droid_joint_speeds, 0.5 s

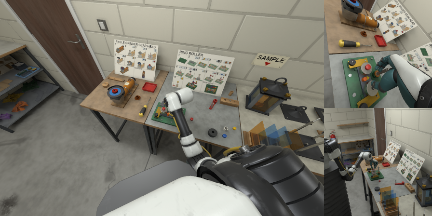R joints 9 6 111 6 -82 -1, 480 -253 111, 2 -2 -100, 100 5 2, 36, tips 15 21 125, 24 71 125, 7 72 125, -10 41 62, -22 40 57. Torso joints 456. Base. Head -22 52. Camera 61 -29 701, 57 -23 -79, -38 -93 0

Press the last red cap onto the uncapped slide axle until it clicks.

[-0.53, 0.96, 0.00, 0.82, 0.64, 0.21, 0.64, 0.000, 0.000, 0.000, 0.000, 0.000, 0.002, 0.000, 0.000, 0.000, 0.000, -0.001, 0.005, 0.001, 0.000, 0.004, 0.000, 0.000, 0.000, 0.000, 0.00, 0.00]
